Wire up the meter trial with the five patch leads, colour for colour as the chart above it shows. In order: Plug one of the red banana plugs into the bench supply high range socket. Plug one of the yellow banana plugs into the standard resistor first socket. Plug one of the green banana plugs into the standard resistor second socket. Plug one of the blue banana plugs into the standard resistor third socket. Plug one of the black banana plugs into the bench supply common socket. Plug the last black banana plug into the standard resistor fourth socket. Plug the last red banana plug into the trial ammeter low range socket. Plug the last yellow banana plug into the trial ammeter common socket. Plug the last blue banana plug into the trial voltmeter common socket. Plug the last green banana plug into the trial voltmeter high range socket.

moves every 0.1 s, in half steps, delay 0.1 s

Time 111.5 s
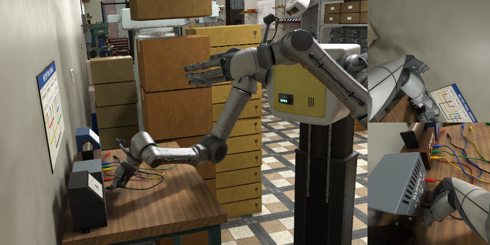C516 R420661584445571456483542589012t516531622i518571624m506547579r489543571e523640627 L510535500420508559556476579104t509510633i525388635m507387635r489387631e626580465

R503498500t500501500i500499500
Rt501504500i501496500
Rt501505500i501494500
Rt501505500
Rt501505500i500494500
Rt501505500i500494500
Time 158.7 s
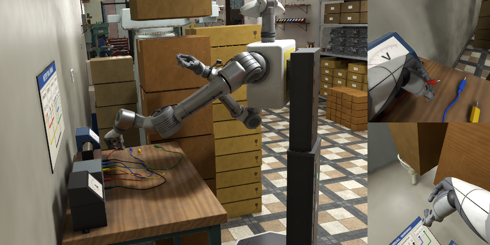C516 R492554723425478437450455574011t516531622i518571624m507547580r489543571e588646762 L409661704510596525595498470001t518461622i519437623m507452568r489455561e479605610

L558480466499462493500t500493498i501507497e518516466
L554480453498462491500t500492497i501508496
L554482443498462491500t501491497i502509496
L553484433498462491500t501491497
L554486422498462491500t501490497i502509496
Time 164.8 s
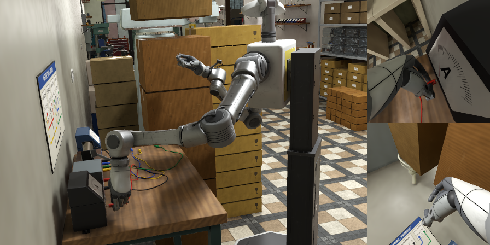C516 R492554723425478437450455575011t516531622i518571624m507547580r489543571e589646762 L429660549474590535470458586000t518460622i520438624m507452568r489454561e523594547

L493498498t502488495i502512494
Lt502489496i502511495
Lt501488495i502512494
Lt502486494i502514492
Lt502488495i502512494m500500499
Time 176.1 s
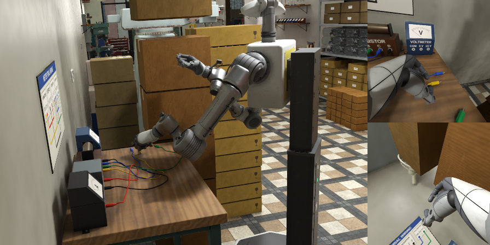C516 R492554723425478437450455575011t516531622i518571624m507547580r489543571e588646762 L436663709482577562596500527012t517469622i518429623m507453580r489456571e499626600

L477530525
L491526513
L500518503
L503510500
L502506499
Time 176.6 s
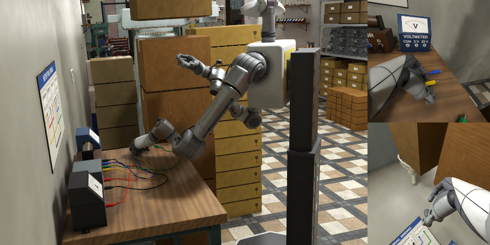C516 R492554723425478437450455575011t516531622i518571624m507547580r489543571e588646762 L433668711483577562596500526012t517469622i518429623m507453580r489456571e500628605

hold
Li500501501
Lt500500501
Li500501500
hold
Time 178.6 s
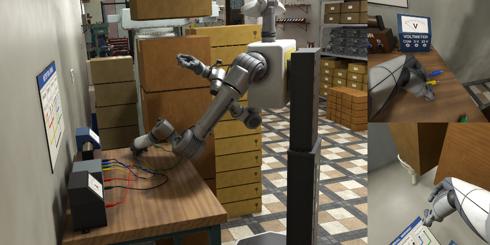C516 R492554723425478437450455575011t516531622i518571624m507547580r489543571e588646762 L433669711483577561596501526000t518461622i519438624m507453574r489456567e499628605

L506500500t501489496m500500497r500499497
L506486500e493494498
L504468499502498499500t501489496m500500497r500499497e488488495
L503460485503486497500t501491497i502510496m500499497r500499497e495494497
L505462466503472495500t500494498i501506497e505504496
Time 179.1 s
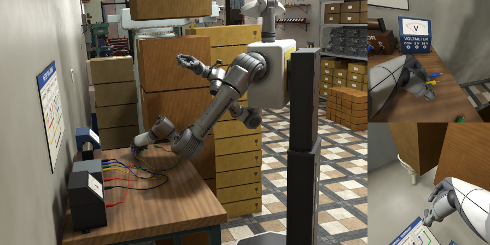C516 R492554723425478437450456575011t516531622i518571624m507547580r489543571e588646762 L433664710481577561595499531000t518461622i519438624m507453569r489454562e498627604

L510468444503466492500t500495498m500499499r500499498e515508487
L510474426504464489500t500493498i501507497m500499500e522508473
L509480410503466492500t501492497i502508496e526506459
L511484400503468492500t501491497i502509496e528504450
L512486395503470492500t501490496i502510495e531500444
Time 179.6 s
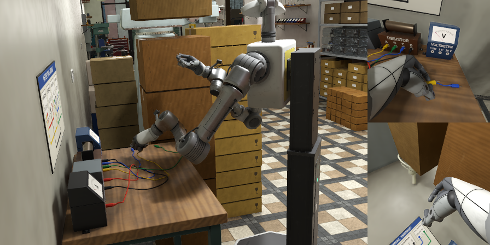C516 R492554723425478437450455574011t516531622i518571624m507547580r489543571e588646762 L435657689469576557581490558000t518461622i519438624m507451568r489453560e505628594

L511488393503472495500t501489496i502511494e533494440
L509490394503474495500t501489496e534490439
L509492394503474495500t501489497e536488437
L511492393503476495500t501489496i501511495e539484438
L509492394503478497500e539482438
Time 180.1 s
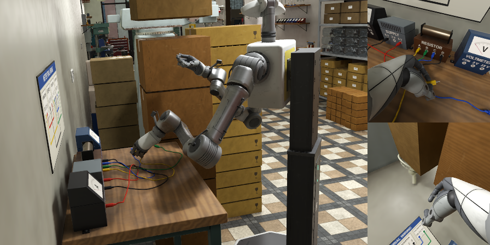C516 R492554723425478437450455574011t516531622i518571624m507547580r489543571e588646762 L438654657459576551562482576000t518461622i520438624m507451568r489453560e515625577

L509494394503478497500e540478439
L509494394505478496500e541476441
L508494396505478496500e544472444
L508496396503478497500t501490497i502510495e544472446
L508496396503478497500t501493498i501505498m500500499e543470449
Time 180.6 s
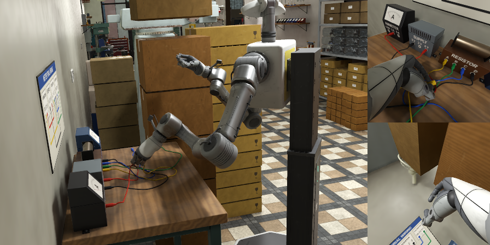C516 R492554723425478437450455574011t516531622i518571624m507547580r489543571e588646762 L439654631453575546547477585000t518461622i519439624m507451568r489453560e528618560

L508496396503478497500t501495498i500504498
L506496397503478497500t501494498m500500501r500500501e557496472
L506498397503478497500t501495498m500500501e561502479
L506500397504478499500t501494498i501505498e553490475
L505498395504478499500t501493497i501506497e545480472
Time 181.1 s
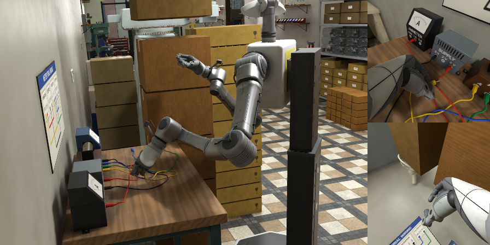C516 R492554723425478437450455574011t516531622i518571624m507547580r489543571e589646762 L440653602446575539529472592000t518461622i519439624m507451568r489453561e543614550

L505500395504478499500t501495498i501504498e539478474
L503500397504476499500t501494498e534480478
L502502398506476498500t501495498
L500502397507474499500t501494498e534516505
L500504397506472500500t501495498e529526512
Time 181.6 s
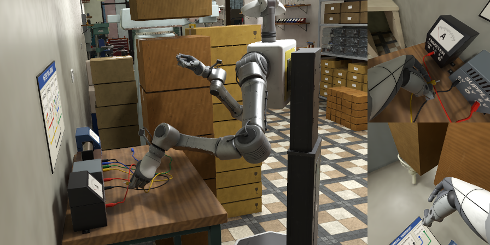C516 R492554723425478437450455574011t516531622i518571624m507547580r489543571e588646762 L440654572440573532508466594000t518461622i519439624m507451568r489453561e554611546

L499506398506470500500t501494498i501505498e517514507
L494508402507468499500t501493497i501506497e501506504
L490510406507466499500t501492497i501507497r500500499e490506506
L481516416506470500500t501491496i501508496e478510511
L472522431504476502500t501489496i501509496m500500499e468512515
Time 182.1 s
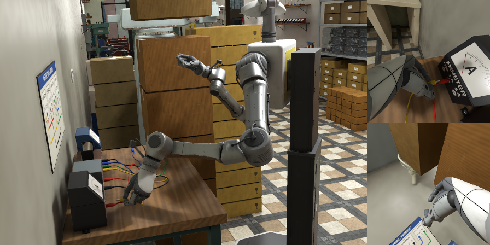C516 R492554723425478437450455575011t516531622i518571624m507547580r489543571e589646762 L437658545433572519481459589000t518461622i519439624m507451568r489453560e554613547

L479516460501484502500i502510496e475510511
L494504487
Lt501491496i501508496
Lt501494497i500505497
Lt501495498i500504498m500500501
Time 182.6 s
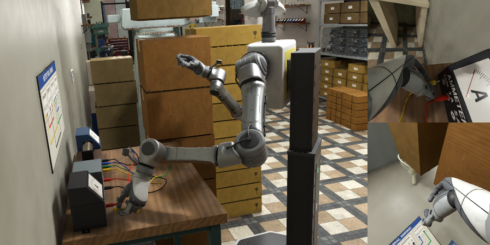C516 R492554723425478437450455575011t516531622i518571624m507547580r489543571e589646762 L435660540431571515475458587000t518461622i519439624m507451567r489453560e551614549

Lr500500501
L500498503
L500498503m500500501r500501501
hold
hold
hold
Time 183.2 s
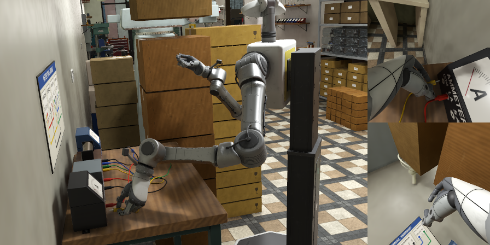C516 R492554723425478437450455575011t516531622i518571624m507547580r489543571e588646762 L434660540431571515475458587000t518461622i519439624m507452569r489454561e551614549

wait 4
L503496500502502499500
L499496498502506496500
L496494498502510490500
L493492498502512487500
L493492498502512487500
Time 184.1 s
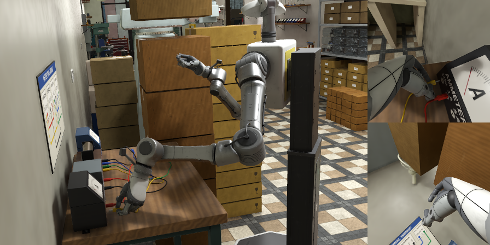C516 R492554723425478437450455575011t516531622i518571624m507547580r489543571e589646762 L433660540438576521479458588000t518461622i519439624m507452569r489454561e548611547

L493494498
L496496498
L496496498
L494496500
L496496501
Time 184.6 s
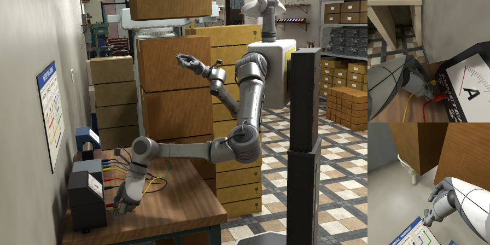C516 R492554723425478437450455575011t516531622i518571624m507547580r489543571e589646762 L431660539440577523480458589000t518461622i519439624m507452569r489454561e545609546

L497496500t501494497
L499498498i500504499
hold
Lt501495498i501504498
hold
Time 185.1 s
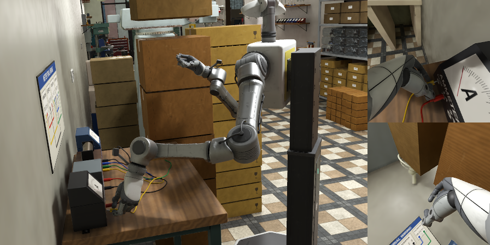C516 R492554723425478437450455575011t516531622i518571624m507547580r489543571e589646762 L430659539440577523480458589000t518460622i519438624m507452569r489454561e544609547

hold
hold
L503496500
hold
hold
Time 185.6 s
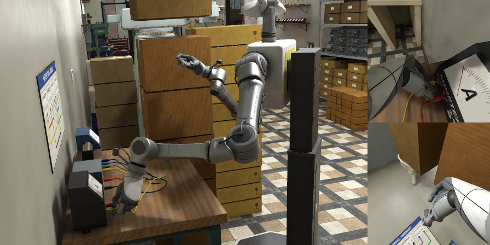C516 R492554723425478437450455575011t516531622i518571624m507547580r489543571e589646762 L430659539440577523480458589000t518460622i519438624m507451569r489454561e544609547

hold
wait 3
L506496500502502490500
L506496500504504480500
L506496500504504478500i501505498
L504494502504502480500t501494498i501507497
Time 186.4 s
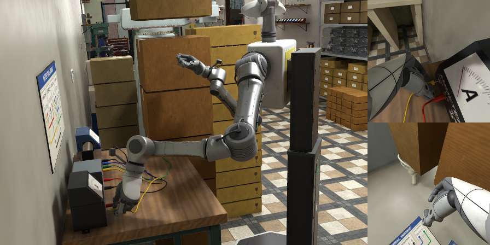C516 R492554723425478437450455575011t516531622i518571624m507547580r489543571e589646762 L431660539449582526477458588000t518460622i519438624m507451569r489454561e540606546

L502496499502500487500i501505498m500500499r500499499
L496496498t501495499
L494496500
L497498500i500505498m500500501r500501501
L497498500
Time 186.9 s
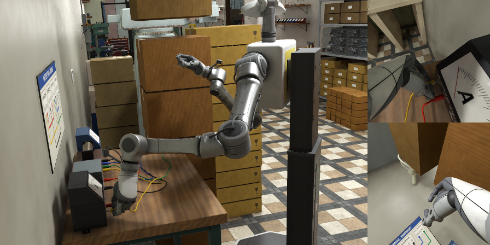C516 R492554723425478437450455575011t516531622i518571624m507547580r489543571e589646762 L430660539454585527475459587000t518460622i519438624m507452569r489454561e537604546

L497496500
hold
hold
hold
L500496500
L497496500
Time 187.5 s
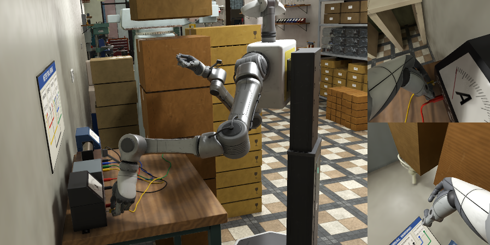C516 R492554723425478437450455575011t516531622i518571624m507547580r489543571e589646762 L430659539454585527475459587000t518460622i519438624m507452569r489454562e536604546

L497496500
L497496500t500496499i501505498
L497496500t500497499i501505498
L497496500t500500501i500501501m500501511r501502510
Lt500502501i500499501e493494498
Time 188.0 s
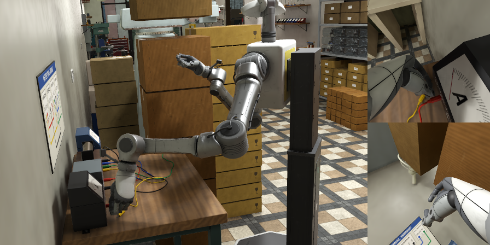C516 R492554723425478437450455575011t516531622i518571624m507547580r489543571e589646762 L428659538454585527475459587000t519456621i520443623m507452569r489455562e534604547

Lt500497500i500503499m500501507r500501506
Lt501492497i502508496m500500498r500499498
Lt501490496i502510495r500500497
Lt500494498i501506497m500500497r500500497
Lt500499500i500501500m500500497r500500497
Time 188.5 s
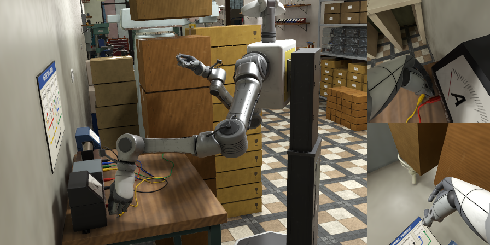C516 R492554723425478437450455575011t516531622i518571624m507547580r489543571e588646762 L428659538454585527475459587000t519455621i521444623m507453576r489456568e534603546

L524496506t500502500i500498500m500500498r500500498
L553496515t499508500i499492500m500500502r500500502
L569498522496496501500t498512500i498487500m500500506r500501505
L570500526493492501500t498512500i498488500r500500505
L562504531487486500500t499507500r500500503
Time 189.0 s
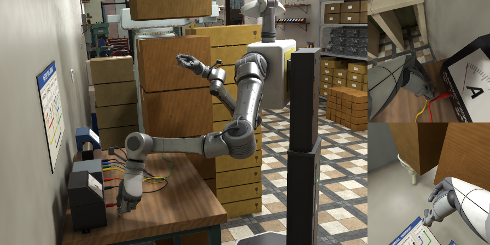C516 R492554723425478437450455575011t516531622i518571624m507547580r489543571e588646762 L441659542453585523472461588008t517467622i519431623m507453579r489457570e546605544

L549508535480478501500i499498500e518522508
L536510535477476504500e501536523
L526510533476474502500e490556540
L513510531476474502500e478566554
L502510527476474502500e469566562
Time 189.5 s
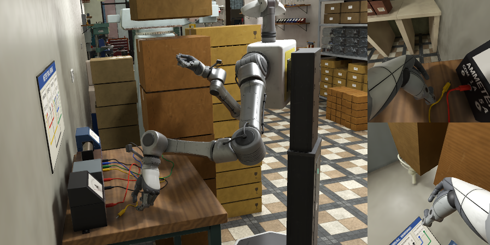C516 R492554723425478437450456575011t516531622i518571624m507547580r489543571e588646762 L449661549449586497455477586012t516469622i518429623m507453580r489456571e547617551

L494510524476474502500e460562567
L486510520476474502500e454556569
L479508515476474502500e450548570
L474506509476474502500e445538571
L464504502480480504500e445530568
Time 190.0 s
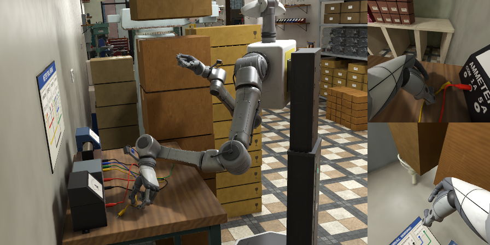C516 R492554723425478437450456575011t516531622i518571624m507547580r489543571e588646762 L445664553452581466436494577012t516469622i518429623m507453580r489456571e534631569

L455502494485486505500e447522564
L467500492491492502500e461512544
L486498496e482504519
hold
hold
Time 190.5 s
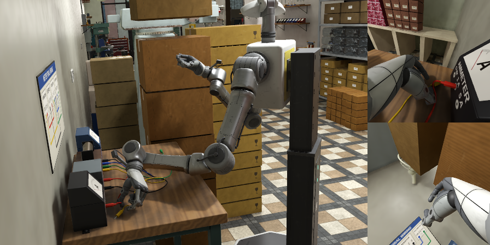C516 R492554723425478437450456575011t516531622i518571624m507547580r489543571e588646762 L437665551455577454429500571012t516469622i518429623m507453580r489456571e527634578

Lt500499501
hold
L492500494e489502512
L481504484e483504523
L483508483e483504523
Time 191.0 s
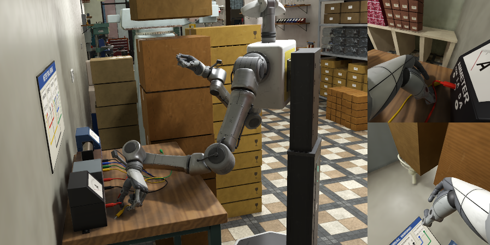C516 R492554723425478437450455575011t516531622i518571624m507547580r489543571e588646762 L436665550454576454429500571011t516469623i518429623m507453580r489456571e525634581

L488508486e487504519
L495510491e493506517
L499508496e495508515
L502504499t500500499e496506511
hold
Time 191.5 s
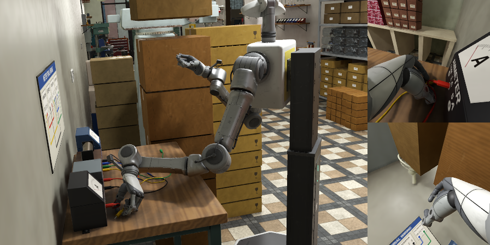C516 R492554723425478437450455575011t516531622i518571624m507547580r489543571e588646762 L433668547454577455429500571011t517468623i518429623m507453580r489456571e524636584

L501498502
Lt500501500
hold
Lt500500501i500501500
Lt501496500i501504500
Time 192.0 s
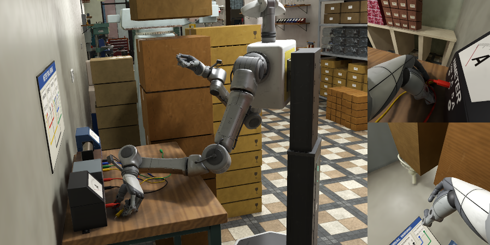C516 R492554723425478437450455575011t516531622i518571624m507547580r489543571e588646762 L433668547454576455429500571011t517468622i518429623m507453580r489456571e524636585

Lt501496500i501505500e495504512
L501500502t501495500i501505500
L501500502t501496500i500505500
Lt501496500i500505500
Lt500499499i500502499
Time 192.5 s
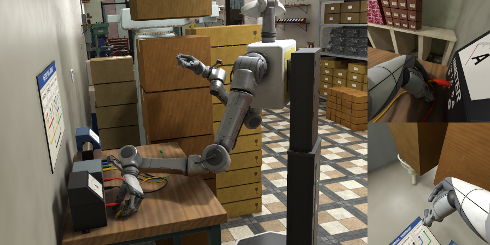C516 R492554723425478437450455575011t516531622i518571624m507547580r489543571e588646762 L433668547454576455429500571003t517463622i518435624m507453580r489456571e524637586

Lt500494498i501506497m500500499r500500498
Lt501490497i502510495m500500496r500500497
L511494504t501488497i502511495r500500497e504506507
L530484511500502500500t501489497m500500497r500500497e525522520
L549478513501506504500t501490497m500500497r500500497e549534526
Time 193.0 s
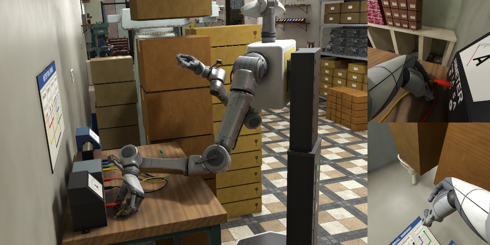C516 R492554723425478437450455575011t516531622i518571624m507547580r489543571e588646762 L436667548454577455430500571000t518461622i519437623m507453576r489456568e527639588

L560478509501514510500t501490497m500500497r500500497e576540524
L556476491499520514500t501490497m500500497r500500497e587532509
L533472471499524517500t501490496m500500497r500499497
L511474467499522517500
L501484480499512508500t501490497m500500497r500499497
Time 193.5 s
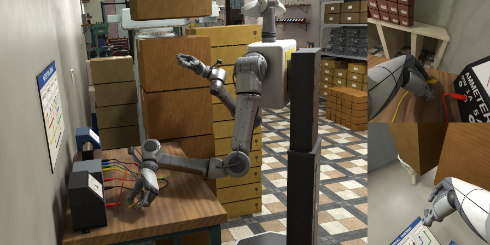C516 R492554723425478437450455574011t516531622i518571624m507547580r489543571e588646762 L445661545438570465444492583000t518461621i519437623m507453571r489455563e546644587

L502494496500504503500
hold
Lt501490497m500499498r500499499
hold
hold
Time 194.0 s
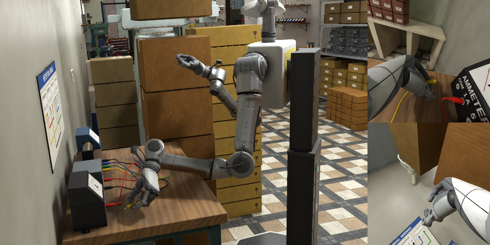C516 R492554723425478437450455575011t516531622i518571624m507547580r489543571e588646762 L445660545436569466446491584000t518461622i519437623m507452568r489454561e547644586

L504498499
hold
hold
L493498495508512506500
L484500490516522513500
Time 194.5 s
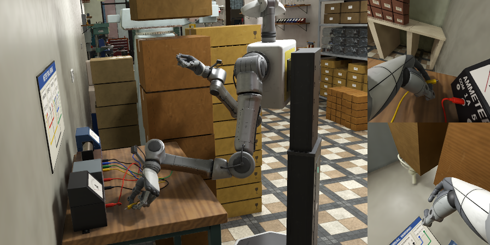C516 R492554723425478437450456575011t516531622i518571624m507547580r489543571e588646762 L444660544434569470449488585000t518461622i519437624m507452568r489454561e549644585

L482500489519526516500
L482498489519528516500
L480498489519528516500e528488468
L480498489519528518500e525484465
L480498489519528518500
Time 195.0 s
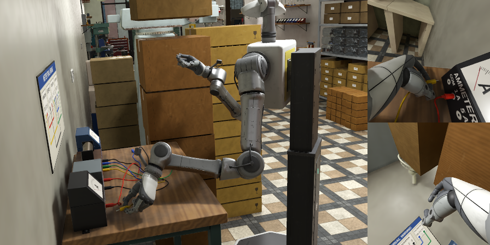C516 R492554723425478437450455575011t516531622i518571624m507547580r489543571e588646762 L438661542421561499474467591000t518461622i519437624m507452568r489454561e556641578

L482498489519526516500
L491496492511516509500
hold
L501498502501500502500
hold
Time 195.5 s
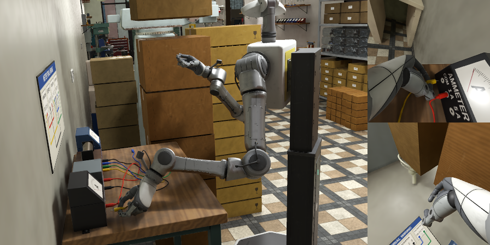C516 R492554723425478437450455575011t516531622i518571624m507547580r489543571e588646762 L435661541417554514488458590000t518461622i519437624m507452568r489454561e558639574

hold
L503496500
hold
L501496502
L501496502
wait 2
L494498500
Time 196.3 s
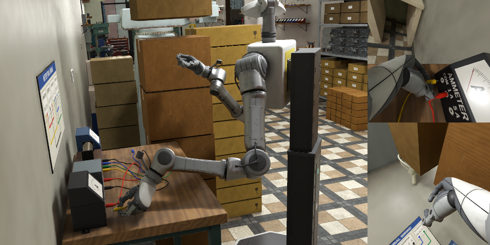C516 R492554723425478437450455575011t516531622i518571624m507547580r489543571e588646762 L434661541417554514488458590000t518461622i519437624m507452568r489454561e558639574

L487498498
L487498498
L490498498
L494496500
L497496500
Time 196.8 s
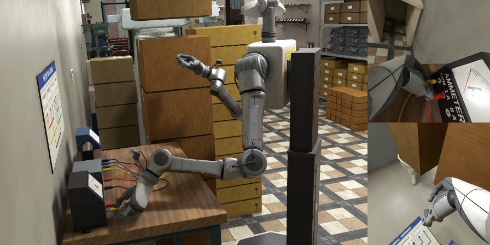C516 R492554723425478437450455575011t516531622i518571624m507547580r489543571e588646762 L431661540417554514488458590000t518461622i519437624m507452568r489454561e555639574

L497496500
L496496498
hold
hold
hold
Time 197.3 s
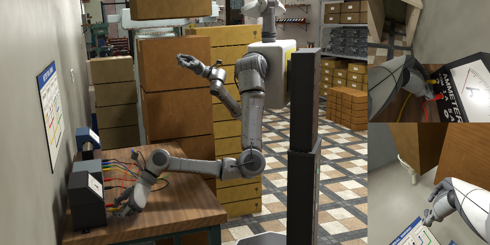C516 R492554723425478437450455575011t516531622i518571624m507547580r489543571e588646762 L430661540417554514488458590000t518461622i519437623m507452568r489454561e554639574

L497498500t501485494i503516492m500500501
L492500499t502480491i504520489
L489500499t502479491i504520488
L486500499t502480491m500499500r500499500
L485498497t502480492
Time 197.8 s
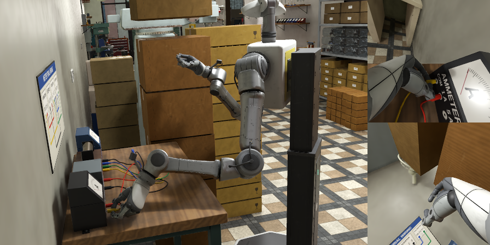C516 R492554723425478437450455575011t516531622i518571624m507547580r489543571e588646762 L428661539417554514487458590000t518460621i520437623m507452568r489454561e552639574

L483496499t501480493i503520489
Lt502480492
L490498501t502480492
Lt502480492
L493498501t502480492
Lt501484494i502515493
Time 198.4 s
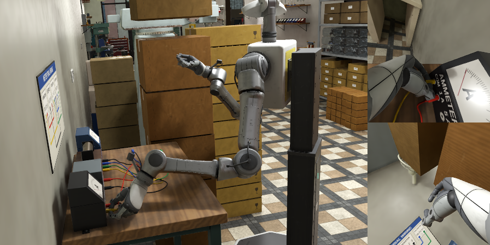C516 R492554723425478437450455575011t516531622i518571624m507547580r489543571e588646762 L427661539417554513487458590000t518460621i520438622m507451568r489453561e550639575

L494498500t501495498i501505498
L496498501t500501500i501500500e498494491
L498498501i501499500
hold
L507494502t500501500i500500499
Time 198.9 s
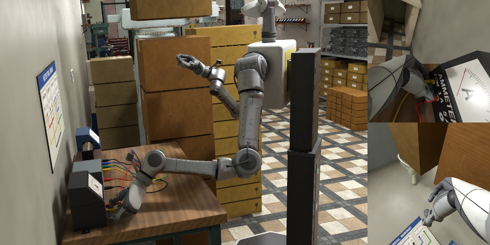C516 R492554723425478437450455575011t516531622i518571624m507547580r489543571e588646762 L426661539417554514488458590003t518462621i520436623m507451568r489453560e550638573

L507492502t500503500i500498500
L511478504t499504500i499497500
L517464507499502498500i499497500
L524462524496514498500t500501500
L528468547493528495500m500500501
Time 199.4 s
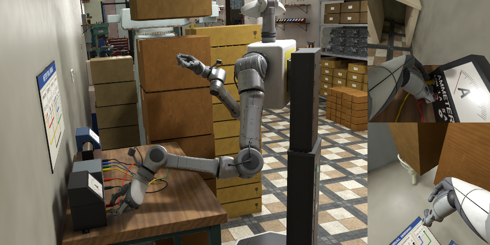C516 R492554723425478437450455575011t516531622i518571624m507547580r489543571e588646762 L429655542418555517491459591009t517466621i519431623m507451568r489453561e554637571

L525476571490534495500t500501500i500499500m500501505r500502505e536484471
L519482589490536495500t500502501m500500506e529486478
L515486603492534497500i499499501m499500506r500501506e518494490
L512488609492532497500m499501506r500501506e509500498
L509490611493530498500t500501500e501504504
